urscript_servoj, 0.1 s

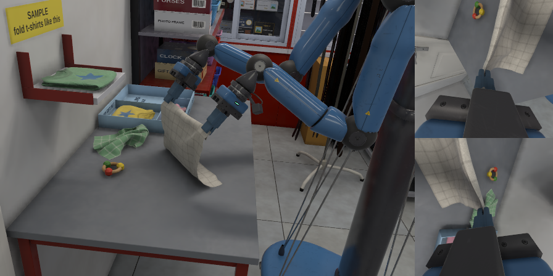R joints -14 22 91 14 -77 -111, 657 -19 1014, 50 37 -78, 63 46 62, 2. L joints -16 -2 123 -25 -90 -47, 507 187 1014, 57 27 -78, -63 -46 -62, 2. Torso joints 756. Base. Camera 457 1141 1443, 5 -90 -43, -99 -8 7
servoj([-0.2421, 0.3907, 1.5824, 0.2474, -1.3472, -1.9347]) # right
rq_move(249) # right
servoj([-0.2876, -0.0417, 2.1531, -0.4325, -1.5682, -0.8185]) # left
rq_move(249) # left
set_torso([0.756])
set_base([0.000, 0.000, 0.0000])

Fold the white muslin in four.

servoj([-0.2651, 0.4448, 1.4392, 0.2231, -1.2768, -1.9296]) # right
rq_move(255) # right
servoj([-0.2272, -0.0047, 2.0560, -0.3907, -1.5261, -0.8399]) # left
rq_move(255) # left
set_base([0.000, 0.000, -0.0001])
